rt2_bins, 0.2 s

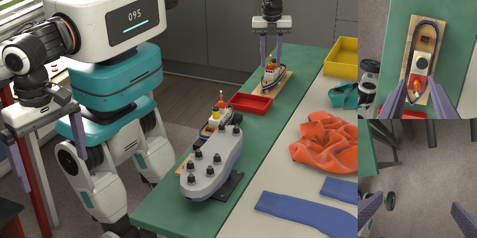R 341 -467 1048, 0 0 -100, -10 -100 0, 128. L 302 483 898, 0 0 -100, 86 51 0, 40. Base. Camera 1089 -901 1641, -57 64 -52, 77 63 -7

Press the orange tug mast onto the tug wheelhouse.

0 128 128 128 128 128 128 0 128 126 143 128 128 128 175 128 128 128
